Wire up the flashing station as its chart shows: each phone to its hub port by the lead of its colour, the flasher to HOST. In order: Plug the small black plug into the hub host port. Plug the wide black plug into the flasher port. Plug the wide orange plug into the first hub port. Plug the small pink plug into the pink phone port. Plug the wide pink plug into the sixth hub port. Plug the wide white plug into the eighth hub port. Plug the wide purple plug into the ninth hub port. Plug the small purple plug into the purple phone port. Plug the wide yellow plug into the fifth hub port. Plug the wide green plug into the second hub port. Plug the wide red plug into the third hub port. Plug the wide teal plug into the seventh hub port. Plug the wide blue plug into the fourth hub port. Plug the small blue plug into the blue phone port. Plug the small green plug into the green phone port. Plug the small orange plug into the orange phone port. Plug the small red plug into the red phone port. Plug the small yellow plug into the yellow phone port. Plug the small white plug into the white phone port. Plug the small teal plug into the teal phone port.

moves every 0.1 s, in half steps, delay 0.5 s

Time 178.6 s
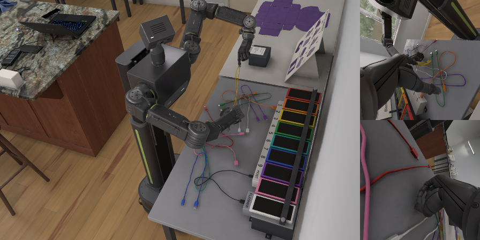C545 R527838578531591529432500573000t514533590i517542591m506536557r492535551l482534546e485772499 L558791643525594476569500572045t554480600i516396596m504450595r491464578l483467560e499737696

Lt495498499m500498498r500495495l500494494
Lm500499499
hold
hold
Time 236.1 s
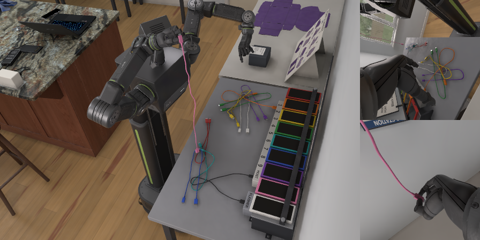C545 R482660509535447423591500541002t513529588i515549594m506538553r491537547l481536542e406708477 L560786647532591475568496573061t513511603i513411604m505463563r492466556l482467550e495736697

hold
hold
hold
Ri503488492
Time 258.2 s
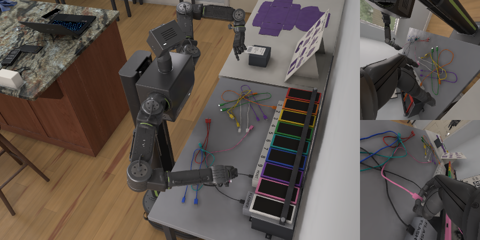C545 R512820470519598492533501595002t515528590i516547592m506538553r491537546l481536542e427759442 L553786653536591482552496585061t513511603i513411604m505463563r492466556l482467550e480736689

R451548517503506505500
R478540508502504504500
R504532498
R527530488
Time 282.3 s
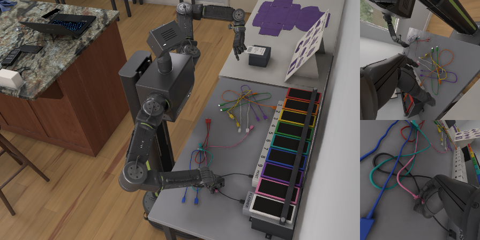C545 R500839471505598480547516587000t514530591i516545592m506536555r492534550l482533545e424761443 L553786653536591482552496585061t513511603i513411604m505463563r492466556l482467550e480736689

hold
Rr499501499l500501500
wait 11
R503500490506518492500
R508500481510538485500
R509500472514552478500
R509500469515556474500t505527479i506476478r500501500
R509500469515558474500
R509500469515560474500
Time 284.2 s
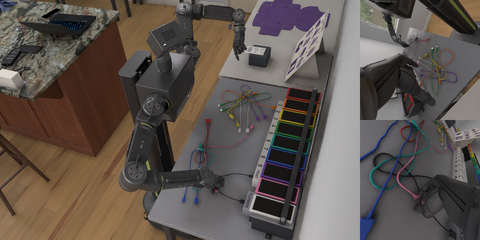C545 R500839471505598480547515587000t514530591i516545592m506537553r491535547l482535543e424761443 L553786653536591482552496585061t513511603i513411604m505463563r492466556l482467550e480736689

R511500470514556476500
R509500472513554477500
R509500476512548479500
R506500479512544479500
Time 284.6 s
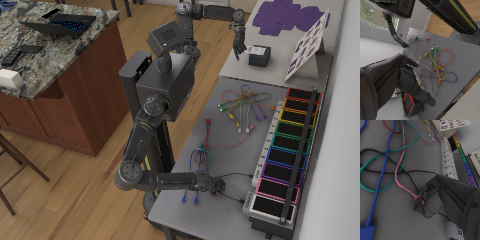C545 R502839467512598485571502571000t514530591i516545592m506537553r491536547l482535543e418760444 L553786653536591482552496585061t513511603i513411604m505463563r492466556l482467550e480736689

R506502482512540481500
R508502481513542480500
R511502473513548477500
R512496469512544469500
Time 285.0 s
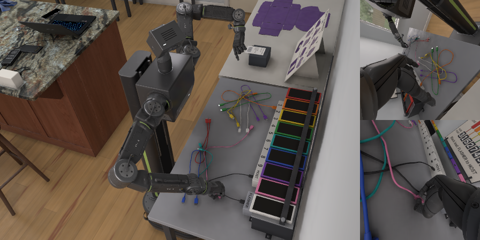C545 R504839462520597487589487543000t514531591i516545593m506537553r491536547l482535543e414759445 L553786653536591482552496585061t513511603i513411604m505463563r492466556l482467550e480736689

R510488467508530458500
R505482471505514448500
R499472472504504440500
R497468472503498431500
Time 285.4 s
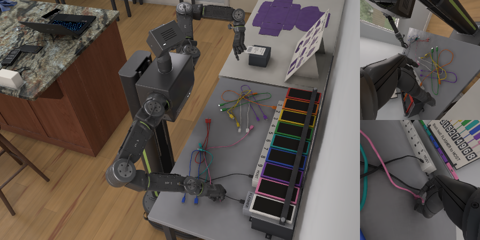C545 R505839460527595488595475520000t514531591i516545593m506537553r491536547l482535543e413759446 L553786653537591482552496585061t513511603i513411604m505463563r492466556l482467550e480736689

R497464472504496424500i507475475
R498466470503496421500
R497468465504496434500
R499472456502498456500
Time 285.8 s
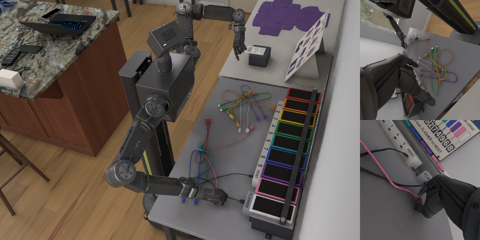C545 R508837454546588486589454502000t513531591i516545593m506537553r491536547l482535543e413760446 L553786653536591482552496585061t513511603i513411604m505463563r492466556l482467550e480736689

R500474449501500473500
R499476446499500482500
R501492457501500493500
R500512474499500504500
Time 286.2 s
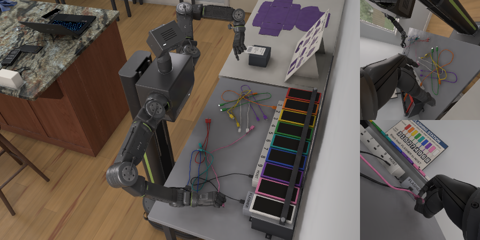C545 R508831449577562488563422502000t513531591i516546593m506537553r491536547l482535543e416764445 L553786653536591482552496585061t513511603i513411604m505463563r492466556l482467550e480736689

R501518488499502512500
R500514497
hold
hold
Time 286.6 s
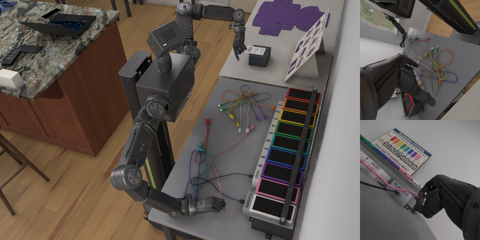C545 R508826441587549489549413502000t513531591i516546593m506537553r491536547l482535543e418765445 L553786653536591482552496585061t513511603i513411604m505463563r492466556l482467550e480736689

hold
Rt506525481i507476477
Rt503514492i503486491
Rt500499500i500499500
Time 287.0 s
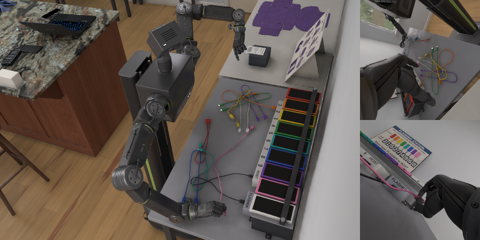C545 R509829438585552489553415502000t513531591i516546593m506537553r491536547l482535543e418765445 L553786653536591482552496585061t513511603i513411604m505463563r492466556l482467550e480736689

Ri500501500
Rt500498500i500502500
Rt501498500i500503500
Rt501497499i500504499
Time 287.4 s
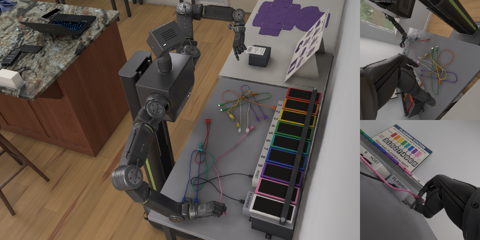C545 R509829438584553488553415502000t513531591i515546593m506537553r491536547l482535543e418765445 L553786653536591482552496585061t513511603i513411604m505463563r492466556l482467550e480736689

Rt501492499i499509499m500499504r500499503l500500502
Rt500490500i499511498m500500505l500498504
Rt500493501m499500506r500497504l500499503
Rt500497500m499500505r500499505l501498504
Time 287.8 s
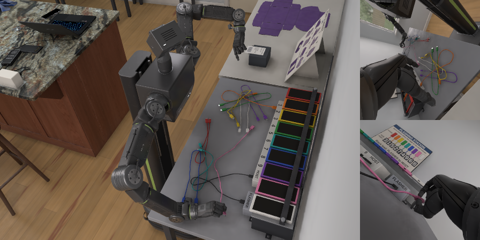C545 R509829438584553488553415502001t513529591i515548593m506537553r491536547l482535543e418765445 L553786653536591482552496585061t513511603i513411604m505463563r492466556l482467550e480736689

Rm500500504l501499503
Rm500500503
Rm500500502r500500502l500500502
Rl500500501
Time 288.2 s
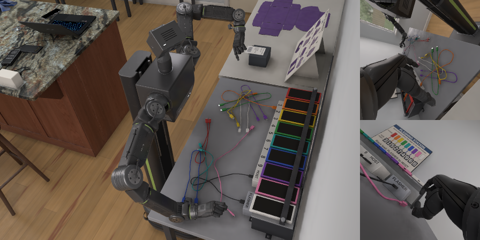C545 R509829438584553488553415502015t514520591i515558592m506537557r491535550l481534546e418765445 L553786653536591482552496585061t513511603i513411604m505463563r492466556l482467550e480736689

hold
hold
hold
hold
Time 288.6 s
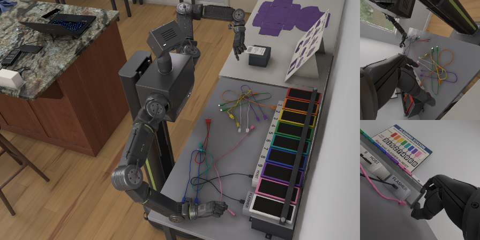C545 R509829438584553488553415502016t514519591i514560591m505537562r491534555l482533549e418765445 L553786653536591482552496585061t513511603i513411604m505463563r492466556l482467550e480736689

Re491506505
hold
Re484510508
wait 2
Re488508506
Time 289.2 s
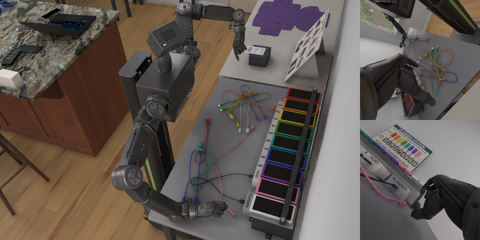C545 R509829438584552488553415502016t514519591i514560591m505537562r491534555l482533550e418765445 L553786653536591482552496585061t513511603i513411604m505463563r492466556l482467550e480736689

hold
Re488508506
R492492501
R483486502
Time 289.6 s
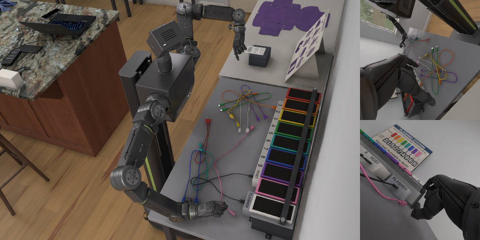C545 R509829438584553489553415502016t514519591i514560591m505537562r491534555l482533550e416767446 L553786653536591482552496585061t513511603i513411604m505463563r492466556l482467550e480736689

R475478503
R473476505502500501500
R482484504499500517500
R496494502499500540500
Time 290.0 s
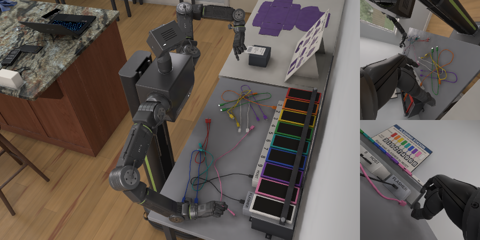C545 R508829438584553489553415502016t514519591i514560591m505537562r491534555l482533550e414768446 L553786653536591482552496585061t513511603i513411604m505463563r492466556l482467550e480736689

R507502501498500557500
R512504501498500567500
R512504501498500570500
R510504500498500570500e504456501
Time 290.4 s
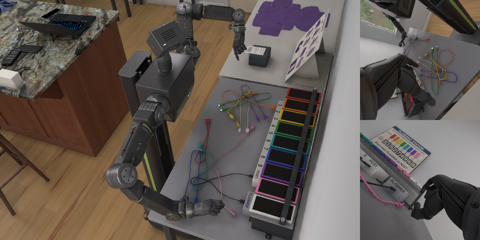C545 R505826439583555488555417502016t514519591i514560591m505537562r491534555l482533550e413762446 L553786653536591482552496585061t513511603i513411604m505463563r492466556l482467550e480736689

R509504502498500564500e515458497
R506502505500498558500
R506502505501496554500
R511504509501496557500
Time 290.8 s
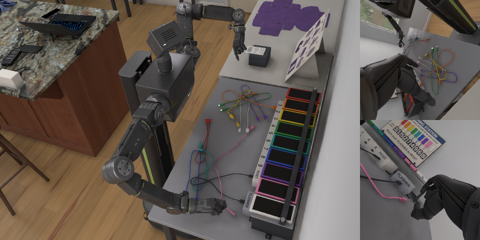C545 R506827438559580487580441502016t514519591i514560591m505537562r491534555l482533550e412752446 L553786653536591482552496585061t513511603i513411604m505463563r492466556l482467550e480736689

R518506509500498558500
R519508515500498546500
R514506514
R505502507
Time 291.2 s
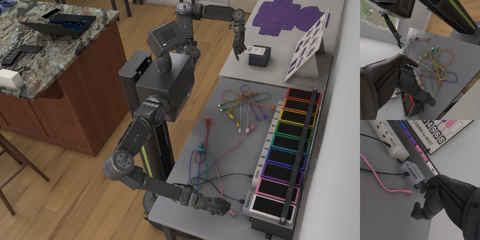C545 R505829438528595486596472502016t514519591i514560591m505537562r491534555l482533550e417743445 L553786653537591482552496585061t513511603i513411604m505463563r492466556l482467550e480736689

R497500500500500503500
hold
hold
hold
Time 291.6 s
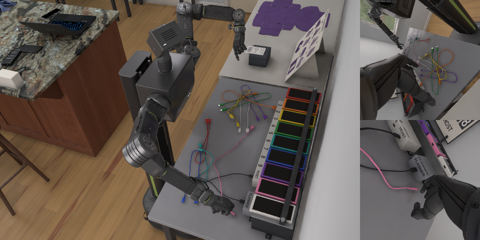C545 R508830439501599486600499503016t514519591i514560591m505537562r491534555l482533550e441726446 L554786653536591482552496585061t513511603i513411604m505463563r492466556l482467550e480736689

hold
hold
hold
hold
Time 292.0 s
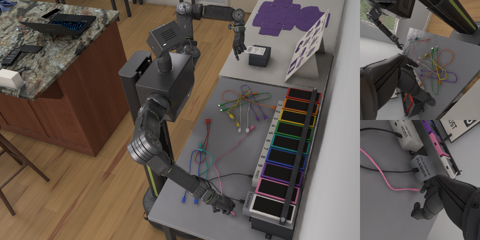C545 R507830439500599486600500503016t514519591i514560591m505537562r491534555l482533550e443725447 L553786653537591482552496585061t513511603i513411604m505463563r492466556l482467550e480736689

hold
hold
hold
hold
hold
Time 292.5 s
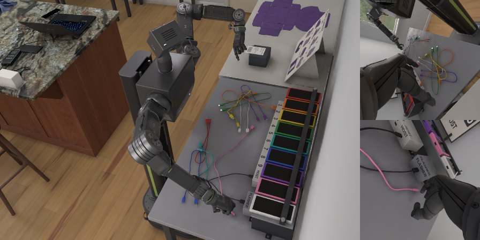C545 R507830439500599486600500503016t514519591i514560591m505537562r491534555l482533550e442725447 L553786653536591482552496585061t513511603i513411604m505463563r492466556l482467550e480736689

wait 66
R505498504491482495500t501502500i500498500
R512498504481462492500t501504499i500496499
R517500508473448489500t501502500i500498500
R518500506470444487500t500505499i500495499m500500499r500500499l500500499
R517502508468442485500t500499501i500501501m501500500r501500500l501500500
R518500506468442485500t500499500m500500501r500500501
R519500508469440488500m500500501r500500501
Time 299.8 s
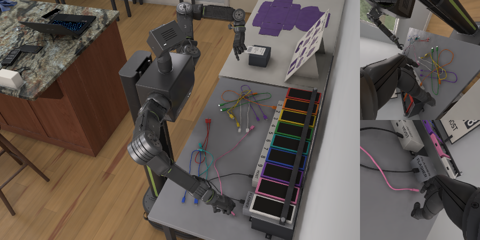C545 R508830440503598482599499512014t514521590i514558591m505537562r491534555l482533550e441727446 L553786653536591482552496585061t513511603i513411604m505463563r492466556l482467550e480736689

R518500506471444488500
R512500504479460491500
hold
hold
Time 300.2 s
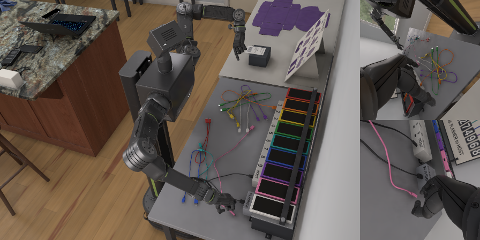C545 R512830440519593468590497544012t514522591i514557592m506537562r492534555l482533550e435734444 L553786653536591482552496585061t513511603i513411604m505463563r492466556l482467550e480736689

R499498502498498499500
hold
hold
hold
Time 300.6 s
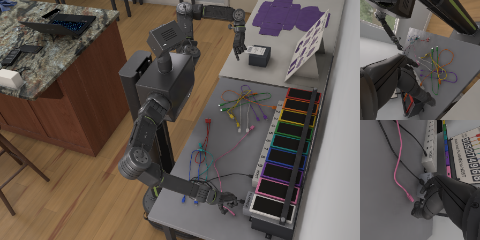C545 R515830441532587463576500565013t514522590i514558592m505537563r492534556l483533550e430742443 L553786653536591482552496585061t513511603i513411604m505463563r492466556l482467550e480736689

R497500500
hold
hold
hold
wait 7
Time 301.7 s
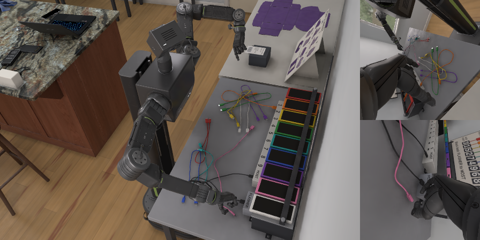C545 R515830441533587462575500566013t514522590i514558592m505537563r492534556l483533550e429742443 L553786653536591482552496585061t513511603i513411604m505463563r492466556l482467550e480736689

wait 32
R502508497
R506518489
R508528486
R507530485
R501526486
R496518489
R491510493
R488504493
R486502492
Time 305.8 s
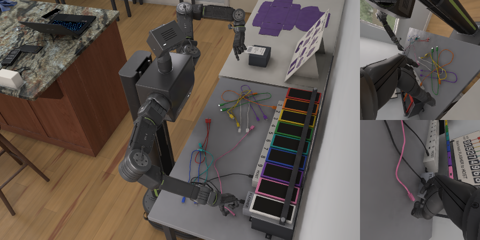C545 R517833439533587462575500566013t514522590i514558592m505537563r492534556l483533550e430747442 L553786653536591482552496585061t513511603i513411604m505463563r492466556l482467550e480736689

R486502492
R486504492
R486504492
R491504493
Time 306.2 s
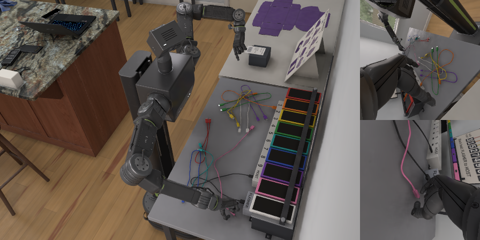C545 R516836438533587462575500566013t514522590i514558592m505537563r492534556l483533550e429750442 L553786653536591482552496585061t513511603i513411604m505463563r492466556l482467550e480736689

R492504494
hold
hold
hold
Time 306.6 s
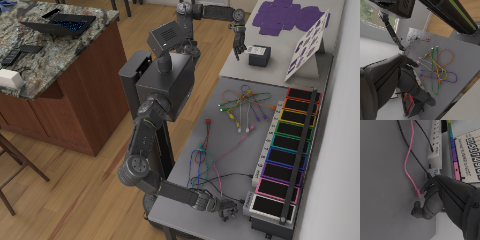C545 R514837436533587462575500566013t514522590i514558592m505537563r492534556l483533550e426752442 L553786653536591482552496585061t513511603i513411604m505463563r492466556l482467550e480736689

hold
hold
hold
hold
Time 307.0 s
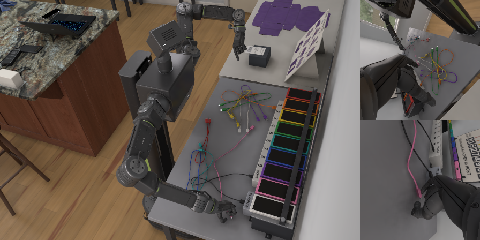C545 R513838435533587462575500566013t514522590i514558592m505537563r492534556l483533550e425753442 L553786653536591482552496585061t513511603i513411604m505463563r492466556l482467550e480736689

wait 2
R499496502
R499492502
R499486502
R499480502
R504474511
R510472520
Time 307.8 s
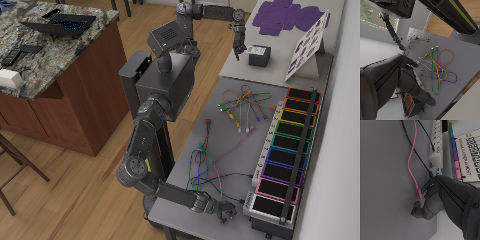C545 R513838435533587462575500566013t514522590i514558592m505537563r492534556l483533550e425752442 L553786653536591482552496585061t513511603i513411604m505463563r492466556l482467550e480736689

R512474527
R512474527
R508482519
hold
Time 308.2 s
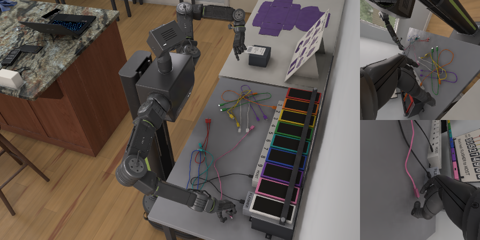C545 R514835436533587462575500566013t514522590i514558592m505537563r492534556l483533550e425750442 L553786653536591482552496585061t513511603i513411604m505463563r492466556l482467550e480736689

R499496504
hold
hold
hold
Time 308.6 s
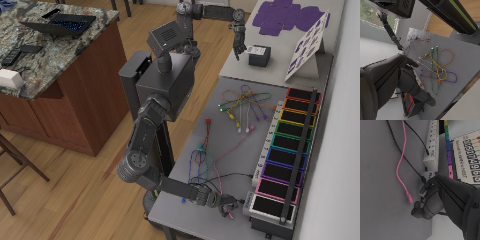C545 R516831440533587462575500566013t514522590i514558592m505537563r492534556l483533550e429744442 L553786653536591482552496585061t513511603i513411604m505463563r492466556l482467550e480736689

hold
hold
hold
hold
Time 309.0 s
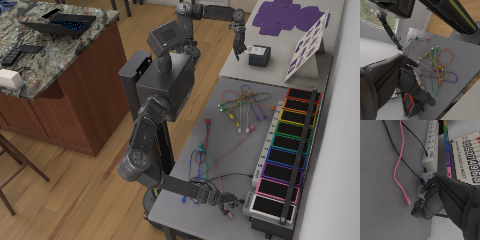C545 R516831440533587462575500566013t514522590i514558592m505537563r492534556l483533550e429743442 L553786653536591482552496585061t513511603i513411604m505463563r492466556l482467550e480736689

hold
hold
hold
hold
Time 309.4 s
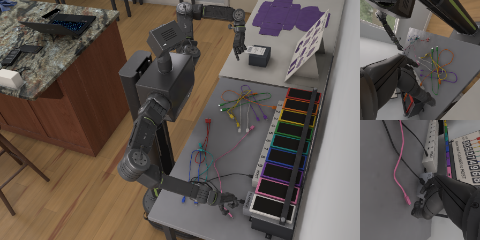C545 R516831440533587462575500566013t514522590i514558592m505537563r492534556l483533550e429743442 L553786653536591482552496585061t513511603i513411604m505463563r492466556l482467550e480736689

hold
hold
hold
hold
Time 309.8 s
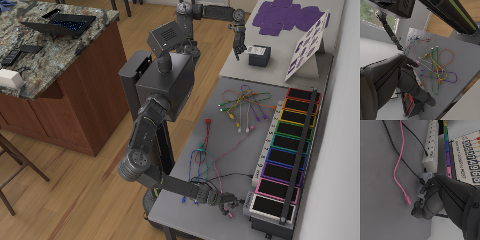C545 R516831440533587462575500566013t514522590i514558592m505537563r492534556l483533550e429743442 L553786653536591482552496585061t513511603i513411604m505463563r492466556l482467550e480736689

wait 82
L497500498t500497501i500502501
L492504481500504500500t500491500i500511498
L488510457499508502500t500487496i500517490
L479518420497514500500t500486490i500514488
L471524388497518500500t500488487i501510489
L465530363497522500500t500489490i501510495
L461532349497526500500t501489495i501511499
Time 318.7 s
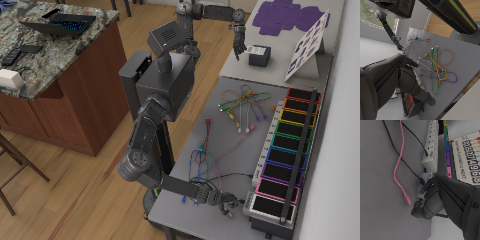C545 R516831440533587462575500566013t514522590i514558592m505537563r492534556l483533550e429743442 L553786652536591482552496585056t513508604i513415605m505463563r492466556l482467550e480736689

L457534344497528500500t501490498
L457534341496528502500t500495499i500505500
L457536341496528502500i500504500
L457534341494528501500
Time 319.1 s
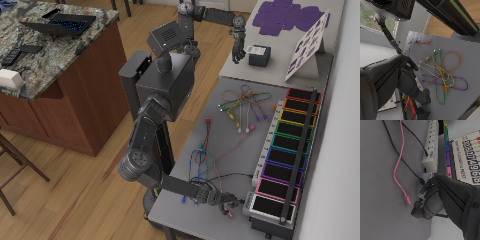C545 R516831440533587462575500566013t514522590i514558592m505537563r492534556l483533550e429743442 L549790636534591478560497580030t513490592i513433592m505463563r492466556l482467550e483737689

L457534341494528501500t500499501
L457534341494526501500t501497501
L457534341494526501500t500499500i500502499m500500499
L458532340497526500500t501493498i501507497m500500498r500500498l500500498
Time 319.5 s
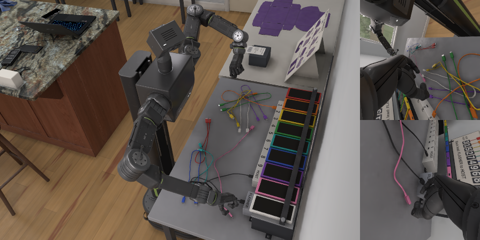C545 R516831440533587462575500566013t514522590i514558592m505537563r492534556l483533550e429743442 L543796610529592473572498570017t514482590i514442592m505463563r492466556l482467550e499743688

L458532340497526500500t500499499i500501499m500500499r500500499l500500499
L456532339498526499500t501499500i500498500m500500501r500500501l500500501e620598340
L456534339497526498500t500501501i499496501m500500501r500500501l500500501e599582329
L455534340497528498500
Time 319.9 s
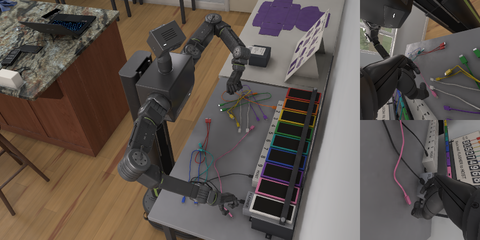C545 R516831440533587462575500566013t514522590i514558592m505537563r492534556l483533550e429743442 L536802584524591467582500558014t514480591i514443592m505463563r492466556l482467550e524758679

L457534341498528499500
L457534341498528499500
L458536343498526499500
L457536341497526498500
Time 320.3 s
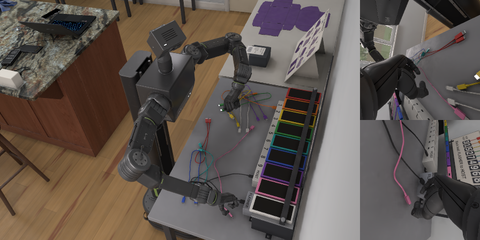C545 R516831440533587462575500566013t514522590i514558592m505537563r492534556l483533550e429743443 L530808557518591464590500545012t514478590i515444591m505463562r492466556l482467550e545775654

L458534343497526498500
L457534344496526499500e472512328
L458534343497526500500e458504330
L457534344498526499500e443496330
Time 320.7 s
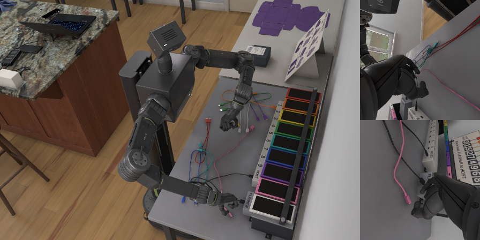C545 R516831440533587462575500566013t514522590i514558592m505537563r492534556l483533550e429743443 L523814530512591461596500530012t514478591i514443591m505463562r492466556l482467550e553784624

L458534350498526499500e433478336
L459532358497524498500e427456344
L469524384497520498500e431448372
L478518414497514498500e438454401
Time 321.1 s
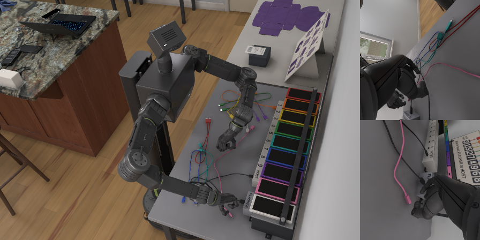C545 R516831440533587462575500566013t514522590i514558592m505537563r492534556l483533550e429743443 L517820504506591459599501515012t514478591i514443591m505463562r492466556l482467550e549787595

L487508452e459472439
Le478486470
hold
hold
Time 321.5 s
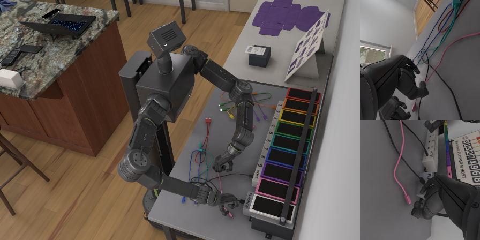C545 R516831440533587462575500566013t514522590i514558592m505537563r492534556l483533550e429743443 L510826480499591459600501500012t514478591i514443591m505463562r492466556l482467550e538782569

hold
hold
hold
hold
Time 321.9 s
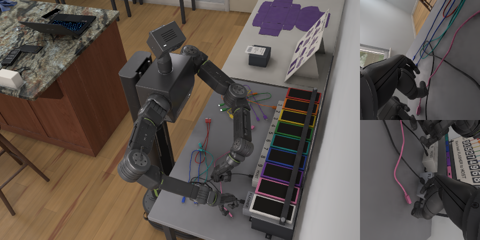C545 R516831440533587462575500566013t514522590i514558592m505537563r492534556l483533550e429743443 L509827473499591458600500497012t514478591i514443591m505463562r492466556l482467550e533778562

L501498506
L502498507
hold
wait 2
L495514506
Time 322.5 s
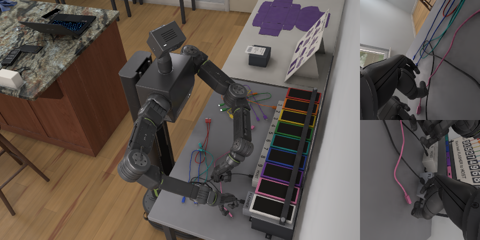C545 R516831440533587462575500566013t514522590i514558592m505537563r492534556l483533550e429743443 L509827473499591458600500497012t514478591i514443591m505463562r492466556l482467550e533778562

L494528511
L492538514
L492540514
L491542511
L495538506
